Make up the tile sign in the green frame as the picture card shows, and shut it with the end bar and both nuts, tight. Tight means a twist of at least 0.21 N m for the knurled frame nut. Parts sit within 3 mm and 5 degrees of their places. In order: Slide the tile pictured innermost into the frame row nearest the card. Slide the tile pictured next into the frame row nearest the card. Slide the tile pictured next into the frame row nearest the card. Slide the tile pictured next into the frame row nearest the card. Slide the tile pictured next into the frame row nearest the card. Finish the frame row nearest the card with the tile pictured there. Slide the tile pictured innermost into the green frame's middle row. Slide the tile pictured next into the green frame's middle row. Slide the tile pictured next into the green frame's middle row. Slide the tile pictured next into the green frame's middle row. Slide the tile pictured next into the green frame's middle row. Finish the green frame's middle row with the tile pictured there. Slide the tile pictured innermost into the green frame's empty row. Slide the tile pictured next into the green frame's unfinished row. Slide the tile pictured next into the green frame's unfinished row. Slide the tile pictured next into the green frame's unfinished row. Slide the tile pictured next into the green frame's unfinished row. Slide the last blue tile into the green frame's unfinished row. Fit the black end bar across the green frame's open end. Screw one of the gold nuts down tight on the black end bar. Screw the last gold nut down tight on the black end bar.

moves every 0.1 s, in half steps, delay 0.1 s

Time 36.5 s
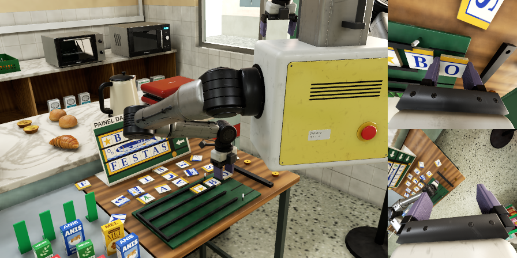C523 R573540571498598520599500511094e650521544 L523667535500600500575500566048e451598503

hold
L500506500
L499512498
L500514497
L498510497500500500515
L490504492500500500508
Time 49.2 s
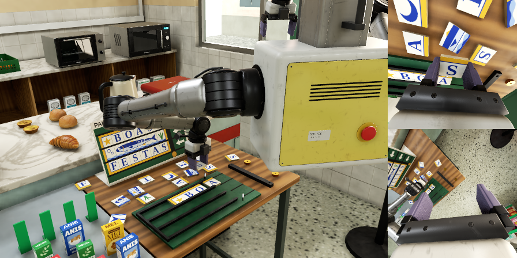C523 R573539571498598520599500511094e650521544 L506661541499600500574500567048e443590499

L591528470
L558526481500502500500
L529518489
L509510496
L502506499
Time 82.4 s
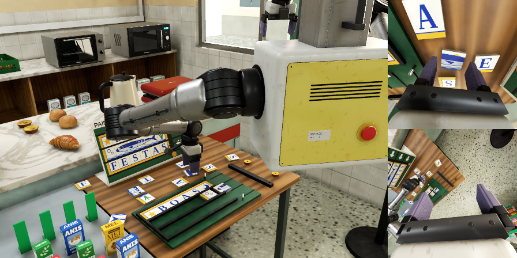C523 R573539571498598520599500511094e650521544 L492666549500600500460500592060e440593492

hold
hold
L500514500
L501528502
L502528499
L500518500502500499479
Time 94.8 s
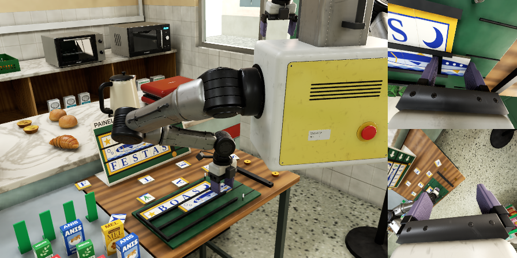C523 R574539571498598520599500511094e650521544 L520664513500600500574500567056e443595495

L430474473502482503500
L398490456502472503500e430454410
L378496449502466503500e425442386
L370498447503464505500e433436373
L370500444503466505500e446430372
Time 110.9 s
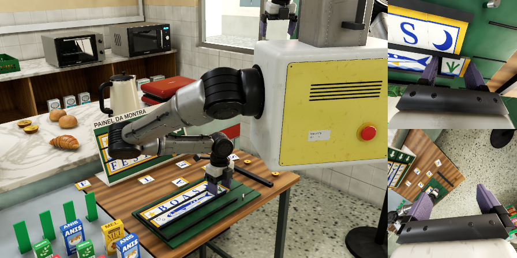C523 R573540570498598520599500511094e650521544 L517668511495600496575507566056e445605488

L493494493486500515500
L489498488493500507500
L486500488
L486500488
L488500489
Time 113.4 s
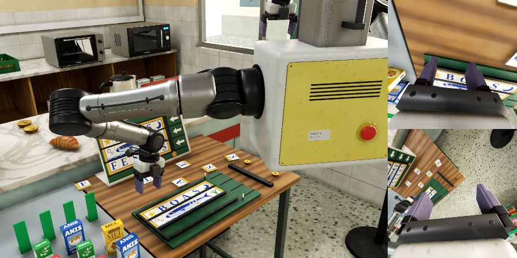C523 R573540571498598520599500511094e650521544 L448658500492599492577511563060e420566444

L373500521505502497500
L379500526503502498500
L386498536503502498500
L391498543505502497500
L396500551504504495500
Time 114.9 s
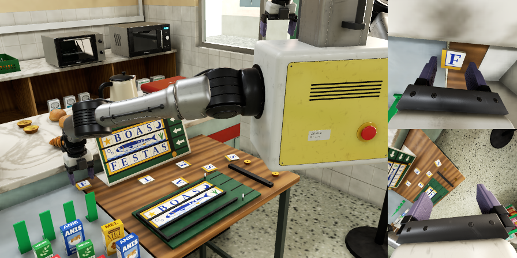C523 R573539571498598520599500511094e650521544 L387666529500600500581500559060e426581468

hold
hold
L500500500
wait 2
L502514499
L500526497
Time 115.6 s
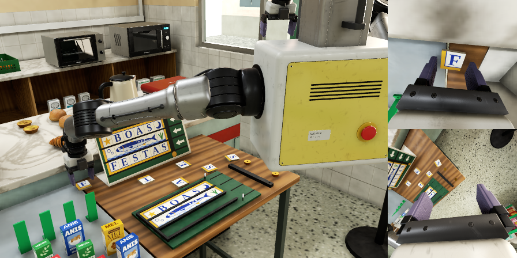C523 R573540571498598520599500511094e650521544 L387667529500600500581500559060e426582469

L502528499
L500520500500500500479
L500512500
L500506500
hold
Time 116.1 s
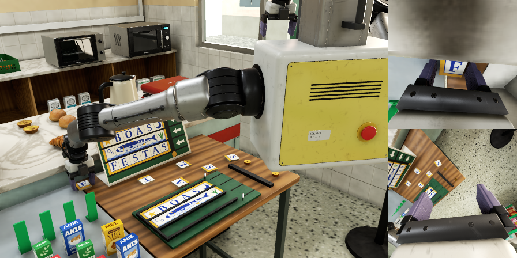C523 R573540571498598520599500511094e650521544 L388672529500600500581500559058e428585471

hold
hold
hold
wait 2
L502472499
L504444495
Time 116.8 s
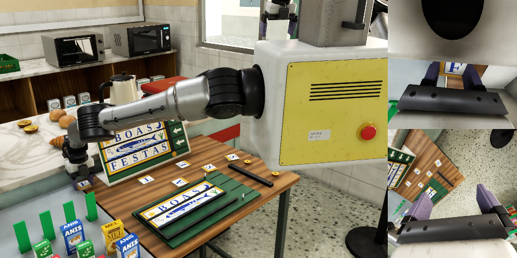C523 R574540571498598520599500511094e650521544 L388670529500600500581500559048e427583470

L517432478
L537440459
L560462443499498498500
L576482434
L587496436499498498500
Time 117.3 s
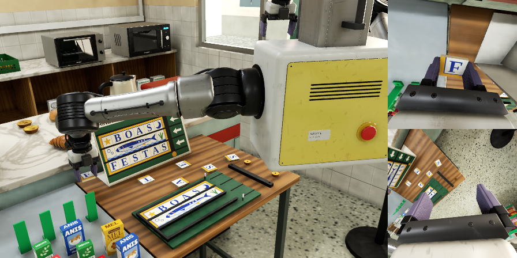C523 R573540571498598520599500511094e650521544 L399657518499600500580501560048e421569451

L593500442
L602502450500496497500
L608502456
L614502461499498498500
L619500468500498500500
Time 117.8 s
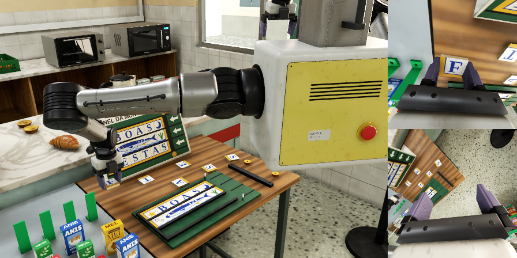C523 R573540571498598520599500511094e650521544 L426657505500600500579500561048e420561441

L628502473
L633502480499496498500
L640502487
L646500492
L653500498500498500500e508558567
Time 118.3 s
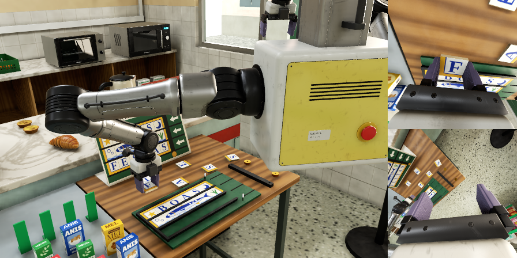C523 R573540571498598520599500511094e650521544 L462657501500600500578500563048e421568446

L657500504
L663498520500498500500
L669502525499496498500
L677506525
L677512519e608616632
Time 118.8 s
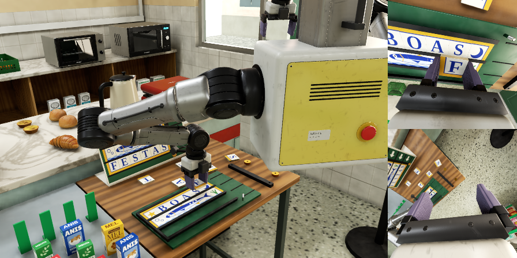C523 R573539571498598520599500511094e650521544 L511658506500600500576500565048e433594475

L659528518502498499500e617602611
L630540521e609582582
L584536515e577554546
L545524508e542528522
L515512504
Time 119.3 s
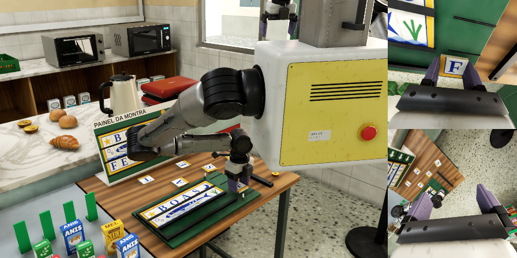C523 R574539571498598520599500511094e650521544 L536666510500600500575500566048e456613495

L503506500
hold
L500502500
hold
hold
hold
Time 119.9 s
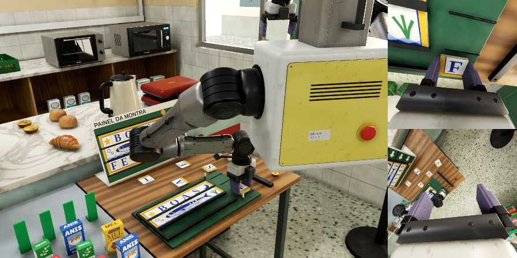C523 R573540571498598520599500511094e650521544 L537667510500600500575500566048e456613495

L498508501
L497514502
L497514500
L499508498500500500514
L490504492500500500508
L481502484
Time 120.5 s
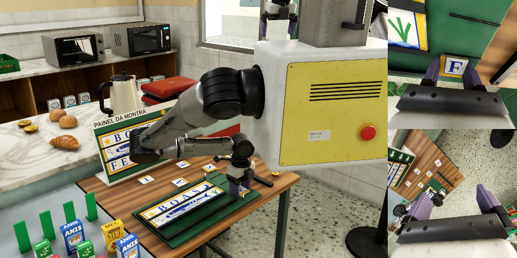C523 R574539571498598520599500511094e650521544 L536669510500600500575499566048e456614493

L473502475
L469502473
L475500478
L482500485
L493500493
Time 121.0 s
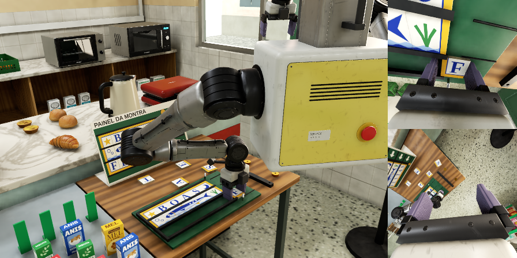C523 R573540571498598520599500511094e650521544 L530669504500600500575499566056e450612487

L498500497
hold
hold
L498476501
L494454509498504501504
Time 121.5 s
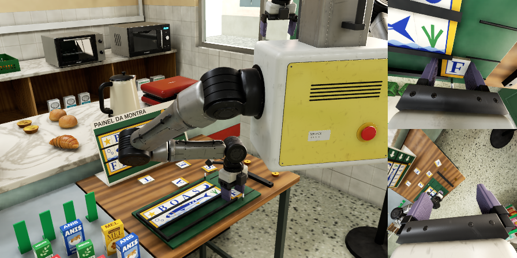C523 R573540571498598520599500511094e650521544 L529668503500600500575500566056e449611487

L477456533500522500500e483456522
L458474562500544500500
L438488585500564500500
L426496601500576500500
L422500608500580500500
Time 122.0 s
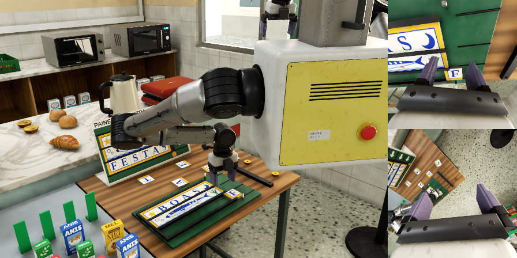C523 R573540571498598520599500511094e650521544 L514661523500600500598500520060e442597492

L421500610500582500500
L422500608500582500500
L422500608500582500500e499462523
L424500607500582500500e505464528
L424502605500580500500
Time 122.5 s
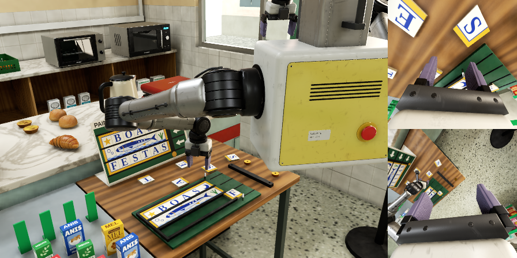C523 R573539571498598520599500511094e650521544 L493661552500600499586499448060e440585497

L434512590503570500500
L447522571503556500500
L468524545500538500500
L484518523500520500500
L496512508501508502500
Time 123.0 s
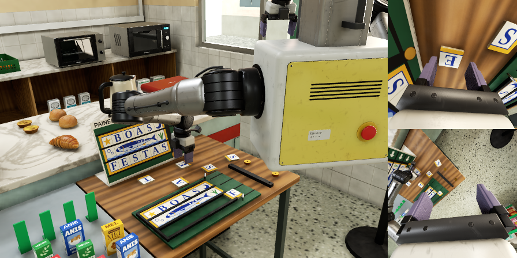C523 R573539571498598520599500511094e650521544 L483666566501600500561499421060e445585502

L498506501
L500504500
L500502500500500500500
hold
hold
L500514500
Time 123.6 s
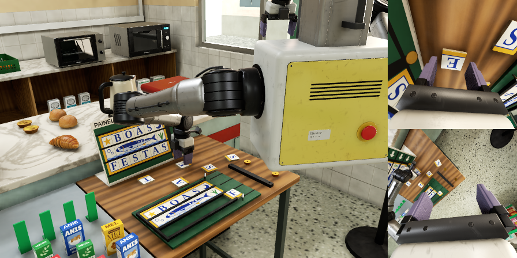C523 R573540571498598520599500511094e650521544 L483667566500600500560500420060e445586503

L500528500
L502528499
L502520499500500500479
L500512500
hold
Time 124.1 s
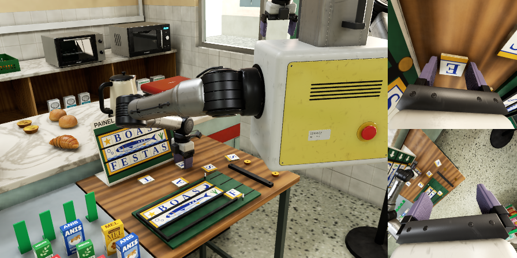C523 R573540571498598520599500511094e650521544 L483672566500600500560500420060e447589503

hold
hold
hold
hold
hold
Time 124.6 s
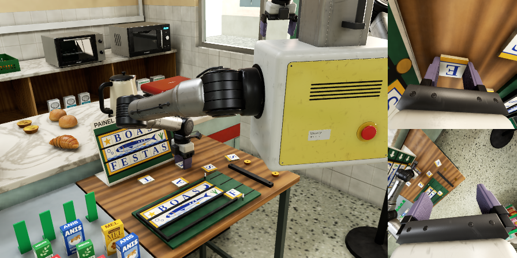C523 R573540571498598520599500511094e650521544 L483672566500600500560500420048e447589503

L502472499500502500500
L507446493500506500500
L527442476500520500500e479468491
L553456450500538500500e484472494
L580476429498558501500
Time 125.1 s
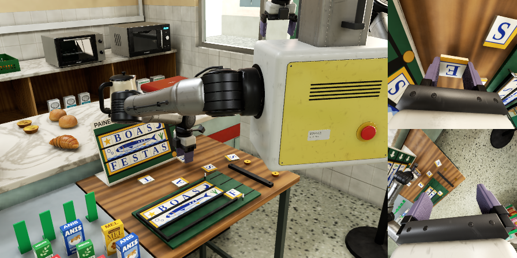C523 R573540571498598520599500511094e650521544 L491661559500600501543501410048e443583501

L593492417497570500500
L600500410499574498500
L601500407499574498500
L602500409499574498500e528508529
L602500411500574500500e539512538
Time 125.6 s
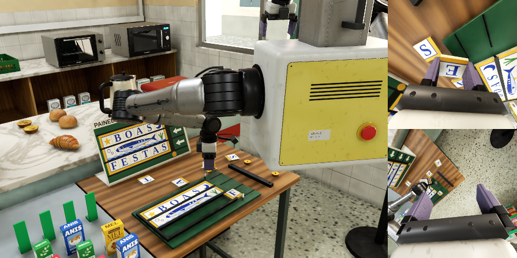C523 R573540571498598520599500511094e650521544 L518660535500600500476500403048e446585505

L600500413500574500500
L597504412497570500500
L584516424497562500500
L568526440500550500500
L541526461500532500500
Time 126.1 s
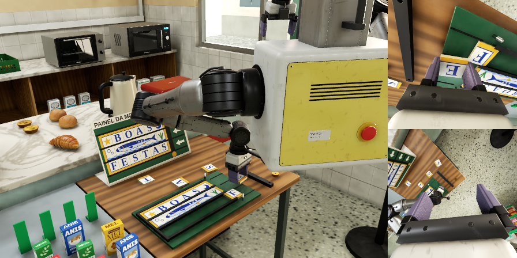C523 R574539571498598520599500511094e650521544 L539664517500600500430500428048e461592515

L522518479500516500500
L507510493
L502506499
hold
hold
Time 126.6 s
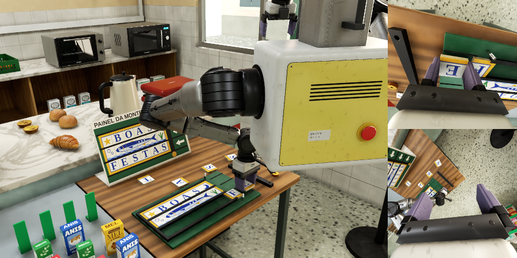C523 R573540571498598520599500511094e650521544 L542667514500600500425500434048e464594516

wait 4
L500508500
L500516500
L500516500500502500500
L499510498500502500514
L489506491500500500508
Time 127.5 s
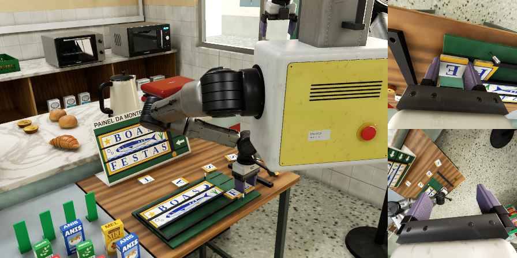C523 R573539571498598520599500511094e650521544 L541669514500600500425500434048e465596516

L477502482
L468502471
L463500468
L461500466
L463500468
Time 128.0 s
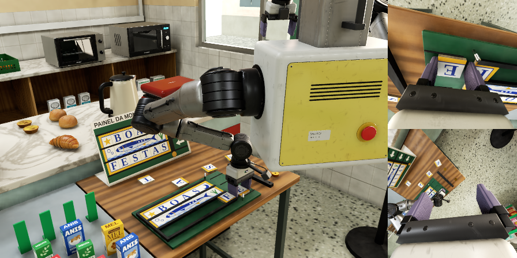C523 R573540571498598520599500511094e650521544 L532670507500600500425500434056e457595510

L472500474
L480500482
hold
hold
L500500500
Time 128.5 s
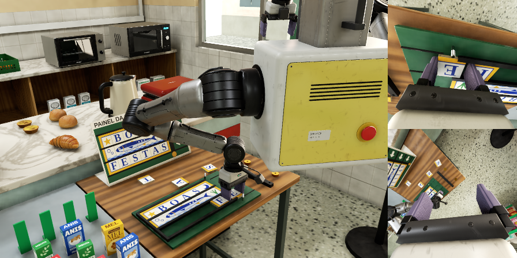C523 R573540571498598520599500511094e650521544 L529670503500600500425500434056e453595506

hold
L500496500
L501476502
L501456509500496500504e495472511
L503458539500482500500e499470516
L507474573500466500500e504478517
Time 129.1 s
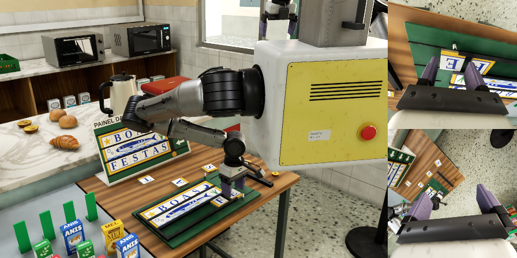C523 R573540571498598520599500511094e650521544 L529663507500600500429500430058e452590508

L512490604500454500500e515486521
L513496623500444500500
L514500632500440500500
L514500632500438500500
L514500632502438499500
